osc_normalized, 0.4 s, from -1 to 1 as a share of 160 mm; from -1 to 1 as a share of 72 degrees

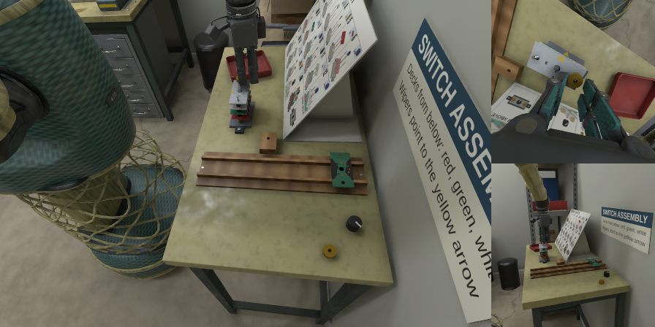R 569 45 109, 0 0 -100, -17 99 0, 30. Camera 642 -551 521, -11 59 -80, 99 7 -8

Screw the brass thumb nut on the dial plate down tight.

[-0.060, 0.065, -0.001, 0.004, 0.003, 0.713, 0.47]
